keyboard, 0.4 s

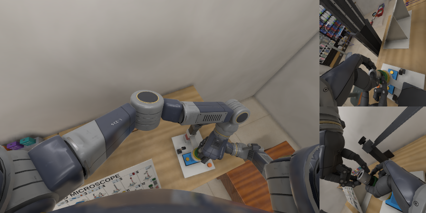R 200 674 145, -89 7 -45, -46 -3 89, 17, tips 19 24 124, 21 67 125, 6 45 63, -10 43 56, -22 41 51. L 190 636 139, 1 100 7, 44 -6 90, 29, tips 17 -24 124, 24 -67 126, 6 -69 125, -10 -42 59, -22 -41 53. Base. Head 0 60. Camera 852, 0 87 49, 100 0 0

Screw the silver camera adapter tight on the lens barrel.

R> x16 L> a1 s1 q7 l1 z5 thumb 2 8 1 index 1 -6 0 middle 0 -6 1 ring 0 0 1
